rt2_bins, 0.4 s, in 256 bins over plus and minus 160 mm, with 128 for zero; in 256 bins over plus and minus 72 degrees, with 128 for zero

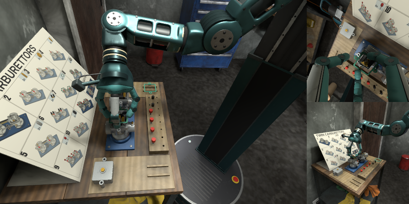R 500 -230 137, 18 21 -96, -60 -75 -28, 52, tips 0 -33 152, 31 18 153, -31 18 152. Base. Camera 657 40 520, -52 -46 -72, -72 69 8

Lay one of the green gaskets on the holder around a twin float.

0 128 128 114 128 128 128 190 128 128 128 128 128 128 128 128 128 128 128 128
